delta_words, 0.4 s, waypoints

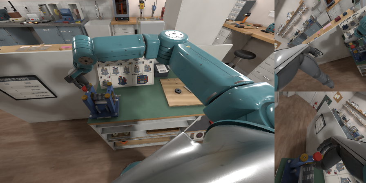R -262 323 320, 0 100 0, -87 0 48, 40, tips 15 19 124, 24 74 125, 7 74 125. L -375 58 110, 0 100 0, 50 0 -87, 96, tips 15 12 123, 21 -106 124, 4 -106 125. Base. Head -30 48. Camera 1380, 0 74 67, 100 0 0

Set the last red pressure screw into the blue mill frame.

R up 35 close 1t500500500i500500500m500501500 L right 0 B500500500
